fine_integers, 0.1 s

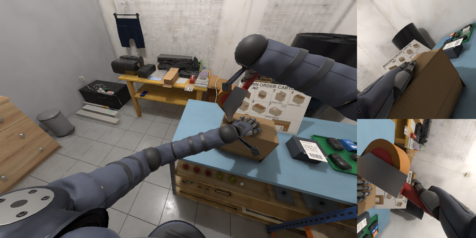R 646 -167 1197, 26 -82 -51, 94 34 -7, 0, tips 65 97 78, 21 43 79, 5 44 76, -11 41 70, -28 43 67. L 596 -178 916, 35 -24 -91, -75 52 -42, 27, tips 54 -104 75, 27 -141 99, 5 -152 104, -17 -143 100, -40 -123 85. Base. Head 17 43. Camera 128 24 1397, 70 22 -68, 30 -96 0
64614,-16720,119747,12298,18358,-7910,0,6477,9684,7783,2145,4349,7948,507,4363,7564,-1136,4149,7042,-2838,4305,6659,59559,-17800,91608,-13396,25554,-5668,2717,5379,-10411,7481,2695,-14103,9880,461,-15153,10376,-1740,-14276,10033,-3974,-12291,8456,0,0,0,3001,7494

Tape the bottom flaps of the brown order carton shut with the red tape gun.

64496,-18937,119079,12552,18539,-7542,0,6428,9543,7984,2159,4304,7485,503,4381,7131,-1143,4213,6699,-2858,4410,6513,59067,-17932,91874,-13599,25649,-5378,2487,5519,-10423,7428,2695,-13903,9780,452,-14774,10782,-1725,-14101,10105,-3982,-12291,8453,-4,0,-2,2985,7493
